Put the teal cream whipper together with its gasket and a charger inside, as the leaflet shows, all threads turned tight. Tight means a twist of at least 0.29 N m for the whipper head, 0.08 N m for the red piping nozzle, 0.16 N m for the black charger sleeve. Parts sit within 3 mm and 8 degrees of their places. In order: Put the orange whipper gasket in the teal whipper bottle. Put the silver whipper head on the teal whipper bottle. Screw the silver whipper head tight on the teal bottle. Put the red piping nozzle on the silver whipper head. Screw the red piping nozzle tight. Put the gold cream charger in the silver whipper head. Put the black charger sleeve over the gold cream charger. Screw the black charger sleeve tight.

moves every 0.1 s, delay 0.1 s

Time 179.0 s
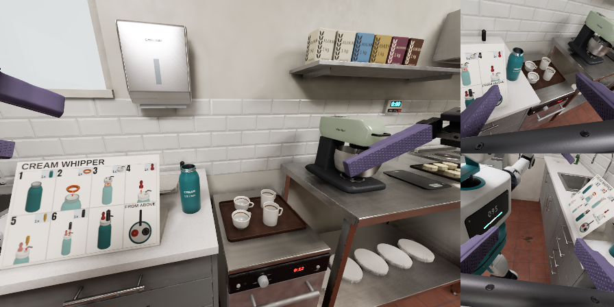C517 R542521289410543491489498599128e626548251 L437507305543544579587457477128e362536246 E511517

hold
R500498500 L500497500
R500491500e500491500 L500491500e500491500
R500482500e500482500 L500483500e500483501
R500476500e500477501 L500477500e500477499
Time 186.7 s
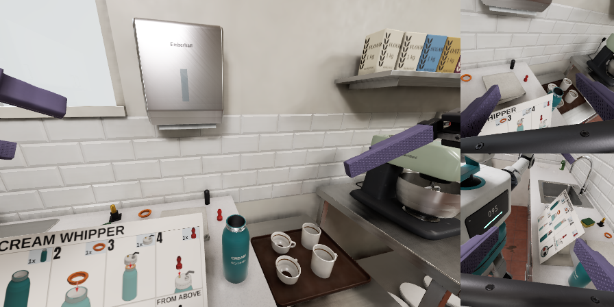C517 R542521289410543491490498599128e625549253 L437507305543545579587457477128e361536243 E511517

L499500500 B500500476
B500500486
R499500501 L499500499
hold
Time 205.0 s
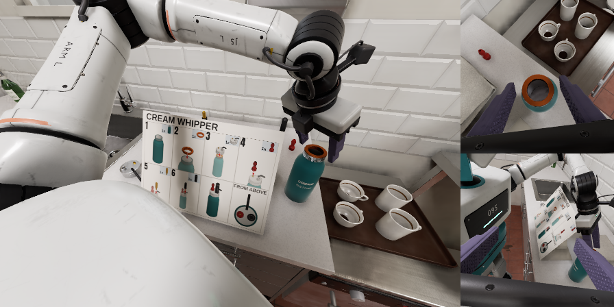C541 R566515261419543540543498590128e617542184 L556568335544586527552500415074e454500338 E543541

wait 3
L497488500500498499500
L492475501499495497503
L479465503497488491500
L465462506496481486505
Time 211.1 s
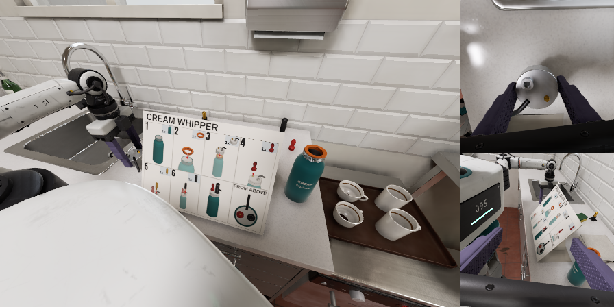C541 R561525268419540542545498589116e617548183 L414599363507600501524497597067e377542295 E543541

R490524518501501502500 L547461516513551489500e509503521
R489524518501501502496 L548460512516550489500e508503517
R489525519501502502500 L549461508519549491500e508502516
R489525518501502502496 L550460505520549493500e510499519
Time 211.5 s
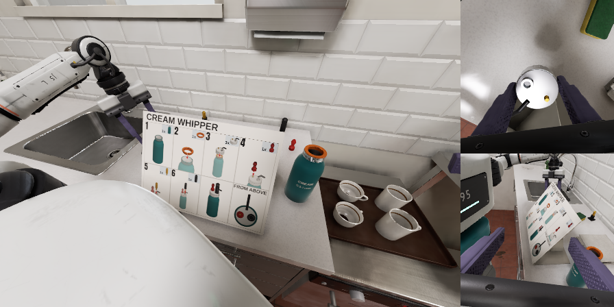C541 R556535276418537544547499588109e616554185 L434582371525597507582475551067e381542305 E543541

R489524518501502502500 L552461501519548496500e514497524
R490524518501502502496 L553463498518546499500
R490525518501501502500 L554465495516543501500
R490525518501501502496 L554467491515540502500
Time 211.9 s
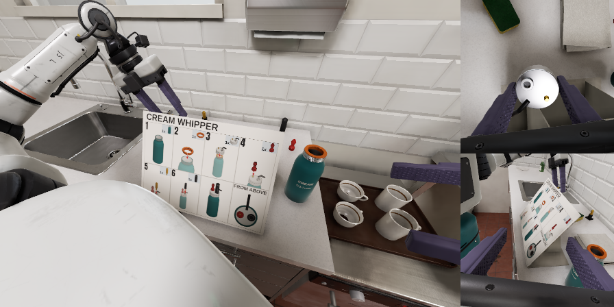C541 R551546284418533547549499587101e615560187 L457565372538592511591465475067e388541316 E543541

R489524519501502502500 L554469486514537502500
R489524518501502502496 L553471482512533502500
R489524518501502502500 L553473479510529501500
R490523517501502502500 L554475476509526500500
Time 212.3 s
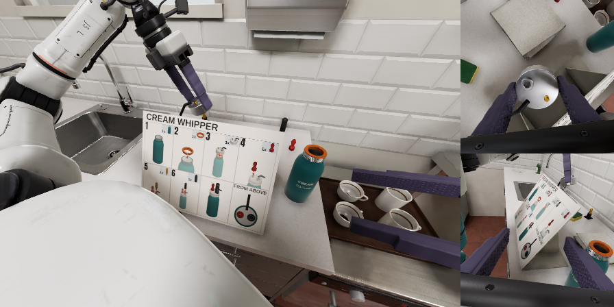C541 R546557293418530549551499586093e612567191 L480551366540591508562479424067e401534330 E543541

R494514510 L553476473509524500500e536479520
R498505503 L550477473508522500500
L539482479506517499500
L526489487504511499500
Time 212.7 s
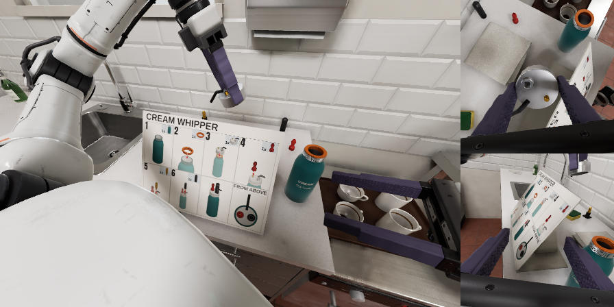C541 R543563297418528550552499585093e610571194 L503541355541591505530492405067e417525339 E543541

L512495494502505499500
L503498498
hold
hold
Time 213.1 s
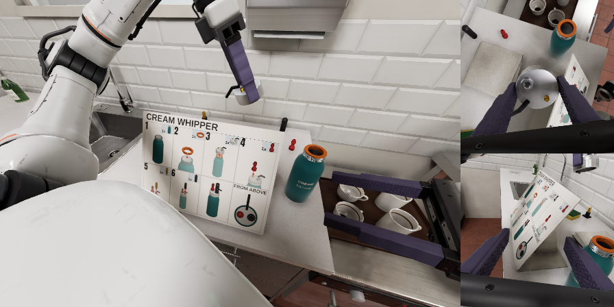C541 R543563297418528550552499585093e610571194 L510538351542591504520495402067e423522341 E543541

B500500499
B500500491
B500500477
R501500499 L501499499 B500500460
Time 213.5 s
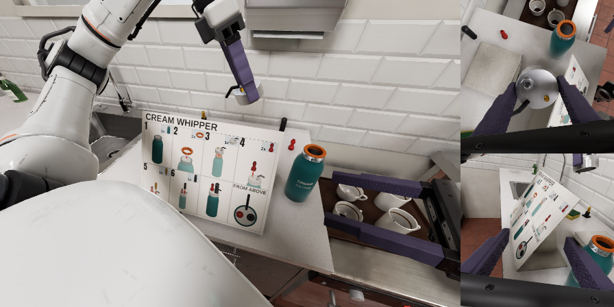C541 R544563297418528550552499585093e611571194 L510538351542591504520495402067e423523341 E543541

R502500499 L502499499 B500500447
B500500438
L501500500 B500500434
B500500434
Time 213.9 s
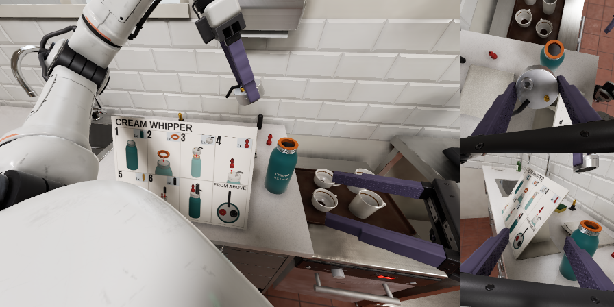C541 R544563297418528550552499585093e610571194 L511538351542591504520495402067e423522341 E543541

B500500439
B500500448
B500500461
B500500477
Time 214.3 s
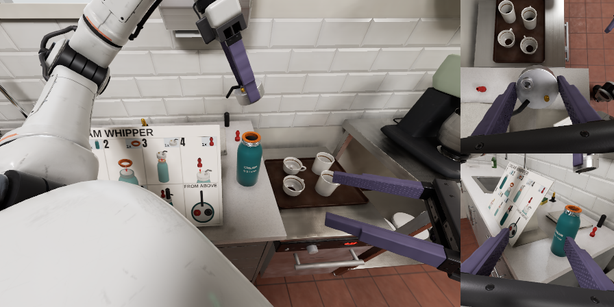C541 R544563297418528550552499585093e610571194 L511538351542591504520495402067e423522342 E543541

L498499500
R498500501
hold
R500500500 L500500500
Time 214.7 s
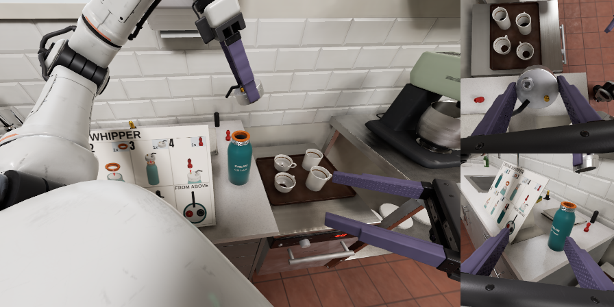C541 R544563297418528550552499585093e611571194 L510538351542591504520495402067e423522341 E543541

hold
hold
hold
R492507514 L491514501507511508500
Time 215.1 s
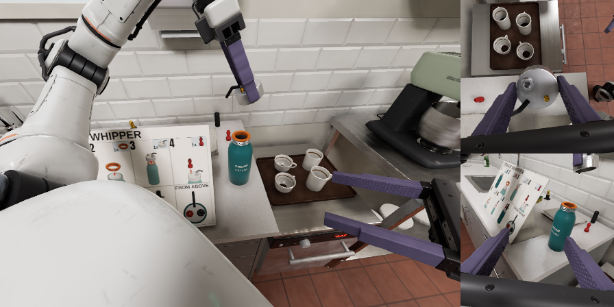C541 R544563297418528550552499585093e610571194 L510538351542591504520495402067e423523341 E543541

R483514529501501501500 L483529503512524517500
R476519542501501502500 L479541506509535523500
R474522549501501502500 L478544506503539526500e516498505
R472523551501501502500 L482533506500531522500e513490502
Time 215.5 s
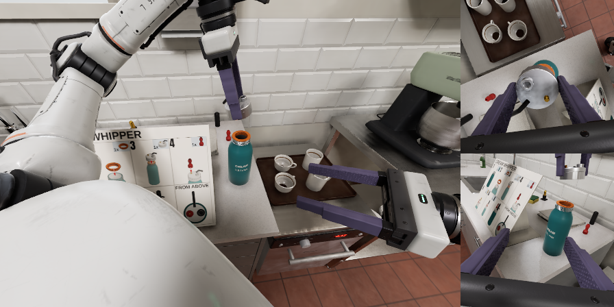C541 R536569311418526551553499585093e607574204 L503551353519598503479507402067e426524343 E543541

R471523551501502502500 L487518505500520515500e509487500
R471523551501502502500 L493507502500509507500e503492499
R472523549501502501500
R479518539501502501500 L500499500500500500500
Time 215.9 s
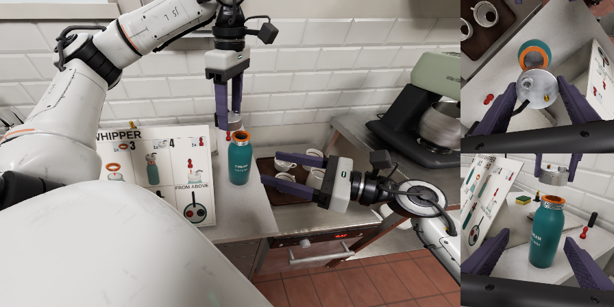C541 R523579333417522552553500585093e596580224 L498559354500600500455500411067e429520343 E543541

R487512526 L500499500
R494506512
hold
R500500501500501500500
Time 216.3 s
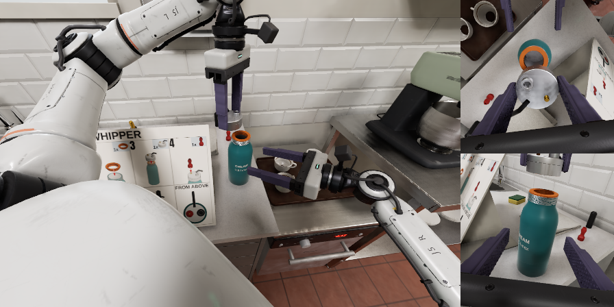C541 R518584343418521553554500584093e587581234 L498559354500600500454500411067e430520343 E543541

hold
R498501501
R489503507
R478506515
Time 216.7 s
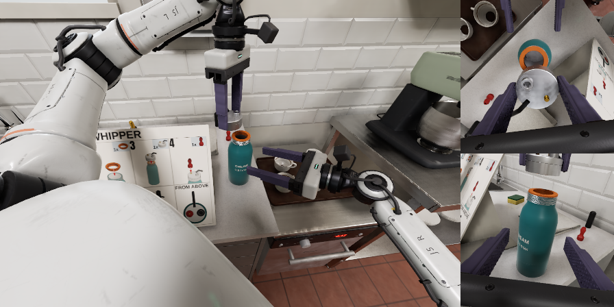C541 R517584343418521554555500584093e587581234 L498559354500600500455500411067e429520343 E543541

R470507521
R468506522
R475504517
R485503510
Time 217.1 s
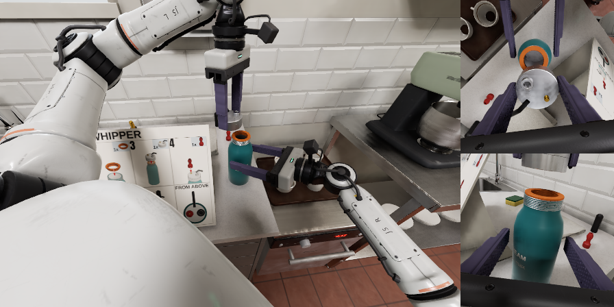C541 R504587352418521553554500584093e578581242 L498559354500600500455500411067e430520343 E543541

R494501504
hold
R500500500
R500500500500500500474
hold
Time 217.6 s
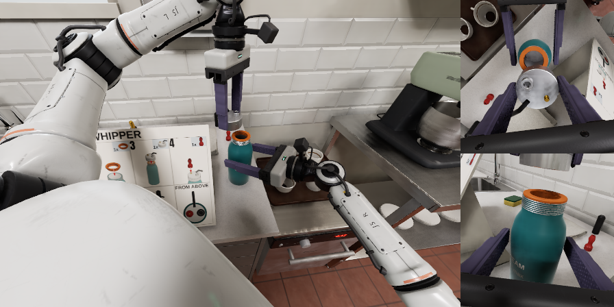C541 R502587353418521554555500584093e575580245 L498559354500600500455500411067e429520343 E543541

hold
R500500500
hold
hold
hold
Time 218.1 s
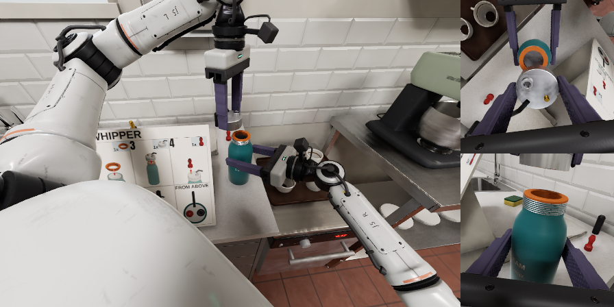C541 R502587354418521554555500584078e575580245 L498559354500600500455500411067e429520343 E543541

hold
L509503496e504495500
L517507492500501500500e510493501
L520510491e513495502
L518512493e511498502
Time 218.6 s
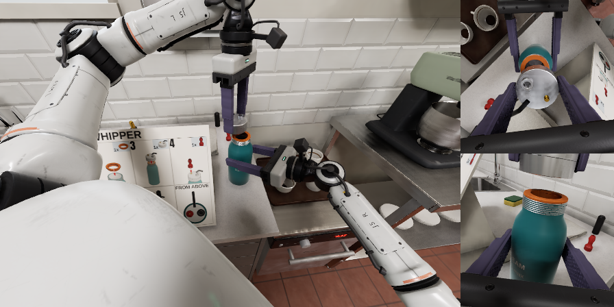C541 R501587354418521554555500584078e575580245 L503561352500600500454500411067e432518343 E543541

L510510496
L503506498
L500504500
L500504500
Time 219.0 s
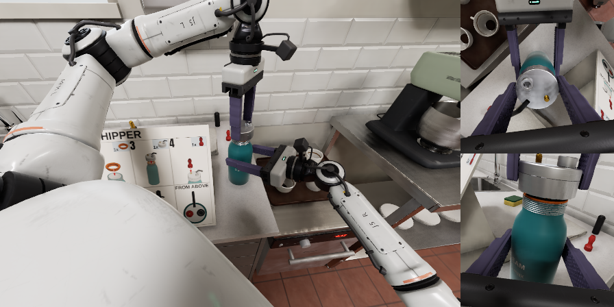C541 R502587354418521554555500584078e575580245 L507565350500600500454500411067e435518344 E543541

L500505500
L500505500
L500504500
L500504500
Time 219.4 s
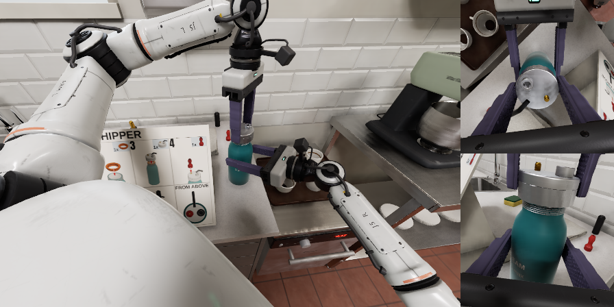C541 R502587354418521554555500584078e575580245 L507567351500600500454500411067e434519344 E543541

L500504500
L500504500
hold
L500501500
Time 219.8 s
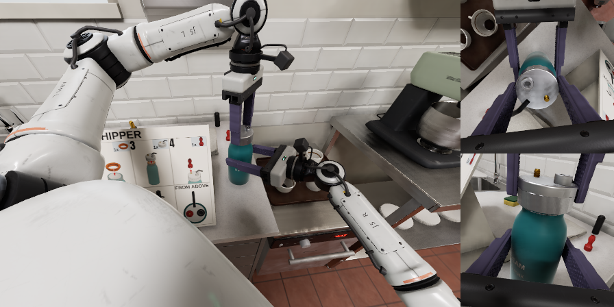C541 R502587354418521554555500584078e575580245 L507569351500600500454500411067e434520344 E543541

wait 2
L500501500500522500500
L500501500500544500500
L500501500500552500500
L500501500500552500500e499501500
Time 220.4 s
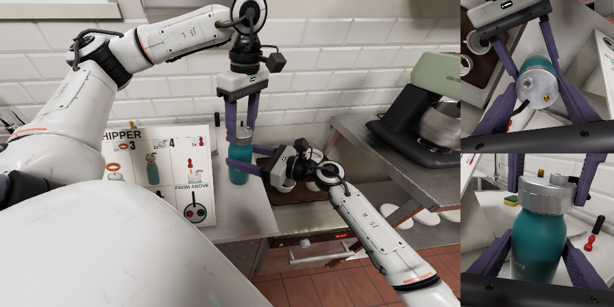C541 R502587354418521554555500584078e575580245 L507569351500600500422500438067e434521345 E543541

L500501500500552500500
L501501500500552500500
L501501500500553500500
L500501500501553500500
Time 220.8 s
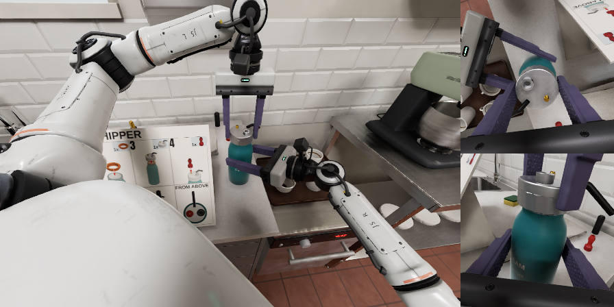C541 R502587354418521554555500584078e575580245 L507569351500600500401500512067e435522345 E543541

L500501500501552500500e499501500
L500501500500552500500
L500501500500552500500
L500502500500549500514
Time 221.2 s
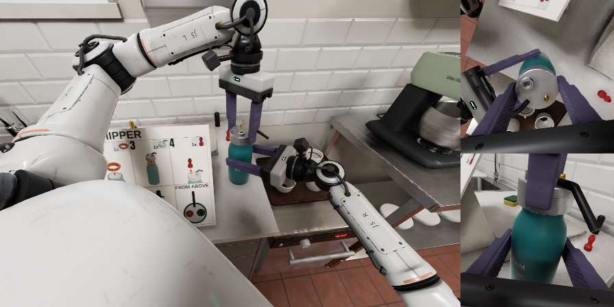C541 R502587354418521554555500584078e575580245 L507569351500600500439500579067e435523345 E543541

L500502500500533500500
L500502500500516500500
hold
L500501501500501500500
